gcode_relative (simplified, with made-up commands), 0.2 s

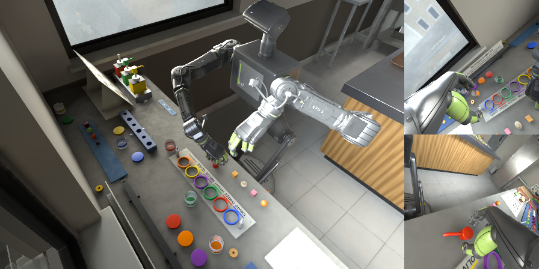R 387 150 46, 0 0 -100, -59 81 0, 47, tips 15 16 124, 23 77 125, 6 77 125, -10 40 66, -21 39 60. L 422 333 346, 1 0 -100, -100 0 -1, 59, tips 15 -10 124, 24 -84 126, 7 -84 125, -10 -40 66, -21 -39 59. Base. Camera 825 694 962, -38 -57 -73, -84 55 1

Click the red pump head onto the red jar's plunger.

T1 G91 G1 X-0.1 Y0.2 Z-13.1 A0.2 B0.1 C0.0 S37.9
T1 M100 (thumb) 0.0 4.9 0.0
T1 M100 (index) 0.0 -4.1 0.0
T1 M100 (middle) 0.0 -5.0 0.0
T2 G91 G1 X0.2 Y-0.4 Z0.0 A0.0 B0.0 C0.0 S58.9
